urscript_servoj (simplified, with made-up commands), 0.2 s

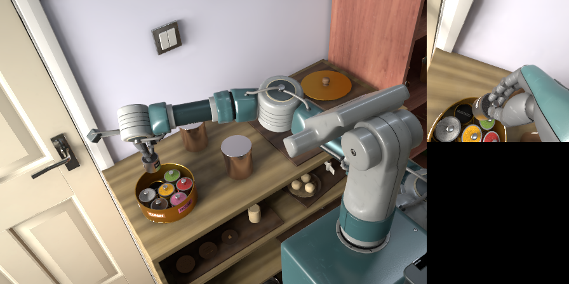R joints 102 -9 -92 60 -115 92 -91, 625 174 149, -1 1 -100, 93 -37 -1, 6, tips 15 36 125, 24 57 126, 6 56 126, -10 42 58, -22 41 53. Torso joints 570. Base. Camera -173 320 900, 67 -28 -69, -51 -85 -14
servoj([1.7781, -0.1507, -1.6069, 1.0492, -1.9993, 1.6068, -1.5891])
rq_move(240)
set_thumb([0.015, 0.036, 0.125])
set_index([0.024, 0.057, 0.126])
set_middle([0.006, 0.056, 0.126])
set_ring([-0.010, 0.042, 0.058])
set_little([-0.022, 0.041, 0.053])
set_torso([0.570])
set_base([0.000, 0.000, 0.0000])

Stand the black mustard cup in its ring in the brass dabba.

servoj([1.7505, -0.1839, -1.6266, 1.0114, -2.0175, 1.5773, -1.5783])
rq_move(255)
set_thumb([0.015, 0.046, 0.122])
set_index([0.023, 0.053, 0.124])
set_middle([0.006, 0.051, 0.124])
set_little([-0.021, 0.041, 0.053])
set_base([0.000, 0.000, -0.0001])
